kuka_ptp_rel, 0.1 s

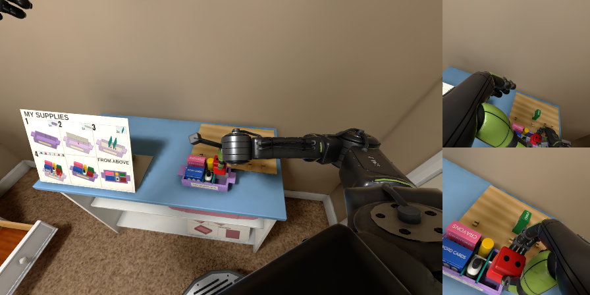R joints 52 51 -68 130 27 -99 106, 438 -199 933, 12 16 -98, 81 -58 1, 35, tips 15 19 124, 23 69 125, 6 69 125, -10 43 56, -22 42 51. L joints 100 38 -40 97 95 -89 82, 440 82 1391, -12 -77 -62, -99 7 11, 96, tips 15 12 123, 21 -106 124, 4 -106 125, -13 -107 122, -28 -104 102. Torso joints 457. Base. Head -25 48. Camera 94 -34 1424, 60 -29 -75, -43 -90 0

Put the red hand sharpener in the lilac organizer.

R: PTP_REL {A1 -0.76, A2 -0.25, A3 -0.62, A4 -0.58, A5 -1.29, A6 0.53, A7 0.13}
R: GRIP(20.2)
